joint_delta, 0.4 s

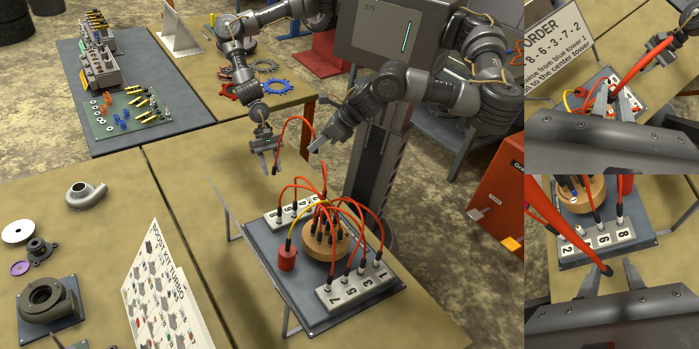R joints 74 37 -118 99 -15 -12 74, 524 -128 958, 28 56 -78, 90 -43 2, 40. L joints 88 29 -84 105 -60 -10 88, 572 53 1190, 29 -50 -82, -94 -30 -15, 15. Torso joints 930. Base. Camera 1336 498 1876, -57 -47 -68, -65 76 2

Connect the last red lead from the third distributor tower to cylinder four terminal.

R508498486502509501505460 L500500501501500500501485 B500500500
